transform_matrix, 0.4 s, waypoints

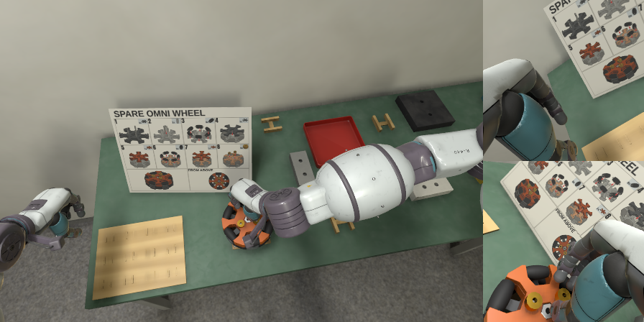R 691 49 889, 5 3 -100, 97 22 5, 25, tips 21 35 153, 34 81 154, 9 80 154. L 780 469 990, 0 0 -100, -97 24 0, 14, tips 21 -34 153, 23 -82 155, 8 -54 93. Base. Camera 396 148 1687, 48 -16 -86, -36 -93 -3
right matrix: -0.218 0.975 0.046 0.691 0.976 0.217 0.030 0.049 0.019 0.051 -0.998 0.889; gripper: 0.025; thumb: 0.021 0.035 0.153; index: 0.034 0.081 0.154; middle: 0.009 0.080 0.154
left matrix: -0.237 -0.972 0.003 0.780 -0.972 0.237 -0.004 0.469 0.003 -0.004 -1.000 0.990; gripper: 0.014; thumb: 0.021 -0.034 0.153; index: 0.023 -0.082 0.155; middle: 0.008 -0.054 0.093
base: 0.000 0.000 0.000

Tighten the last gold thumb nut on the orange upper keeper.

right matrix: -0.218 0.975 0.046 0.692 0.976 0.217 0.030 0.049 0.019 0.051 -0.999 0.906
left matrix: -0.237 -0.972 0.003 0.781 -0.972 0.237 -0.004 0.469 0.003 -0.004 -1.000 0.990; index: 0.023 -0.082 0.154
